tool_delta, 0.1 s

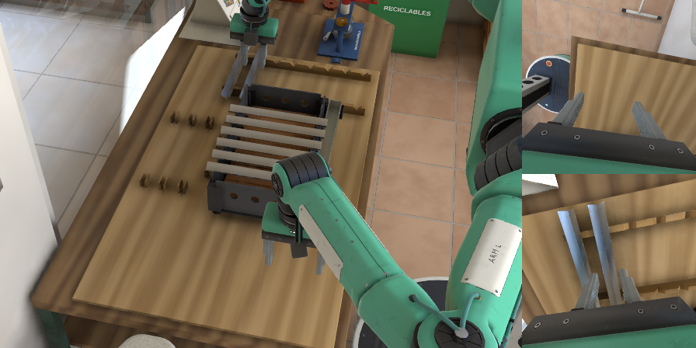R 2 1052 1460, 0 100 1, 98 0 -22, 34. L 78 979 767, 1 100 0, -98 1 21, 80. Base. Camera 1121, 1 71 71, 100 -2 0

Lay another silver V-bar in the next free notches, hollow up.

R500500504 L500500500500500500500 B500500500
